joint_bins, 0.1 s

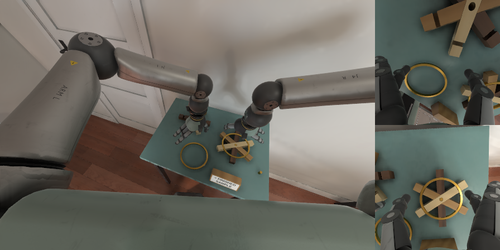R joints 110 43 -121 132 -75 -20 -77, 462 -239 109, 32 -13 -94, -29 -96 4, 115, tips 0 -67 145, 23 99 132, 0 65 147, -23 102 129. L joints 99 5 -112 98 -70 6 -64, 463 -17 69, 1 3 -100, 41 -91 -2, 114, tips 0 67 145, 23 -99 132, 0 -65 147, -23 -103 129. Torso joints 761. Base. Camera 127 1 636, 57 3 -82, 5 -100 0

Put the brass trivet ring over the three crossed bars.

126 125 130 125 131 132 115 198 128 130 128 128 128 128 128 125 128 128 128 128 127 130 129 135 127 125 137 198 128 126 128 128 128 128 128 131 128 128 128 128 128 128 128 128
